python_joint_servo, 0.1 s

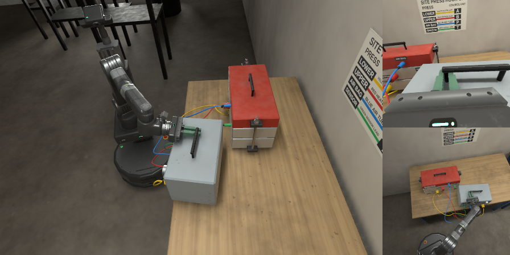R joints -22 34 55 77 52 -81, 656 407 1069, 29 94 -17, 95 -30 0, 10. Torso joints 252. Base. Camera 1297 326 1800, -68 6 -73, 20 98 -10
arm.servo_j([-0.377, 0.590, 0.963, 1.343, 0.905, -1.412])
arm.gripper.move(0.010)
torso.move(0.252)
base.move(0.000, 0.000, 0.000)

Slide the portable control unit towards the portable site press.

arm.servo_j([-0.358, 0.574, 0.955, 1.360, 0.914, -1.409])
arm.gripper.move(0.000)
torso.move(0.253)
